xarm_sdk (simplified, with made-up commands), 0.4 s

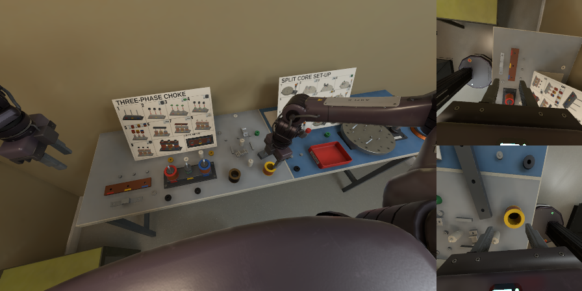R 411 -328 98, 0 0 -100, -99 -14 -1, 66. L 451 352 316, 0 0 -100, 100 -2 0, 41. Base. Camera 119 -20 712, 56 -14 -82, -24 -97 0
right.set_servo_cartesian([411.2, -328.4, 98.0, -179.7, 0.1, -81.9])
right.set_gripper_position(510)
left.set_servo_cartesian([451.2, 352.4, 316.4, 179.8, 0.1, 89.1])
left.set_gripper_position(315)
base.move(0.0, 0.0, 0.0)

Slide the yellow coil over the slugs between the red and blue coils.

right.set_servo_cartesian([416.5, -326.1, 96.8, -179.9, 0.0, -81.9])
left.set_servo_cartesian([457.2, 355.2, 313.2, 180.1, 0.2, 89.1])
base.move(-7.4, 1.8, -1.7)
